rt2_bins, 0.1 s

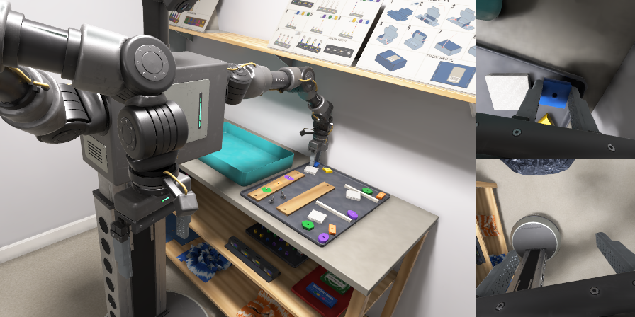R 421 -259 349, 0 0 -100, 13 -99 0, 110. L 100 860 25, 0 0 -100, -5 100 0, 36. Base. Camera 786 -500 733, -59 68 -44, 72 68 9

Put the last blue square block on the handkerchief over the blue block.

0 128 128 128 128 128 128 0 132 126 138 128 128 128 185 128 128 128
